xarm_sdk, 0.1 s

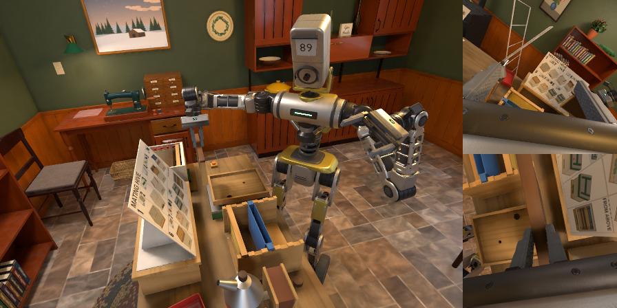R 432 -329 335, 27 29 -92, 73 -69 0, 20. L 395 254 488, 83 -56 -7, -49 -78 39, 110. Base. Camera 1110 313 826, -70 -49 -51, -55 83 -5
right.set_servo_cartesian([431.9, -329.2, 335.5, 179.8, -23.3, 46.6])
right.set_gripper_position(151)
left.set_servo_cartesian([395.1, 254.0, 488.1, 100.1, -66.6, 46.6])
left.set_gripper_position(850)
base.move(0.0, 0.0, 0.0)

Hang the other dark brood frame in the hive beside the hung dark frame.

right.set_servo_cartesian([414.9, -379.5, 337.5, 179.8, -23.2, 46.6])
right.set_gripper_position(0)
left.set_servo_cartesian([395.0, 254.0, 488.3, 100.1, -66.6, 46.6])
